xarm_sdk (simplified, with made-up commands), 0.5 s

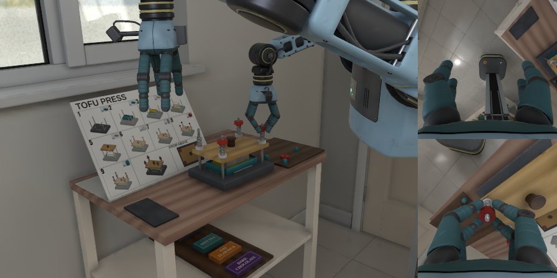R 300 -396 147, 0 0 -100, 98 19 0, 12, tips 18 -13 131, 19 15 131, -19 14 131, -19 -15 131. L 495 86 347, 0 0 -100, 0 -100 0, 112, tips 19 66 131, 19 -66 131, -19 -66 131, -19 66 131. Base. Camera 335 778 489, 11 -95 -31, -99 -10 -3
right.set_servo_cartesian([299.7, -396.4, 146.8, 179.9, -0.1, 101.2])
right.set_gripper_position(93)
right.move_thumb(18.5, -13.4, 131.1)
right.move_index(18.6, 15.1, 130.9)
right.move_middle(-18.6, 14.3, 131.1)
right.move_ring(-18.6, -14.9, 131.1)
left.set_servo_cartesian([495.1, 86.3, 346.8, -179.9, 0.1, 0.0])
left.set_gripper_position(850)
left.move_thumb(18.6, 66.1, 131.0)
left.move_index(18.6, -66.1, 131.0)
left.move_middle(-18.6, -66.1, 131.0)
left.move_ring(-18.6, 66.1, 131.0)
base.move(0.0, 0.0, 0.0)

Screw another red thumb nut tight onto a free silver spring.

right.set_servo_cartesian([299.6, -396.4, 146.6, 180.0, -0.2, 101.7])
right.set_gripper_position(0)
right.move_thumb(18.5, -4.3, 131.3)
right.move_index(18.6, 7.6, 130.9)
right.move_middle(-18.6, 4.8, 130.9)
right.move_ring(-18.6, -5.8, 130.7)
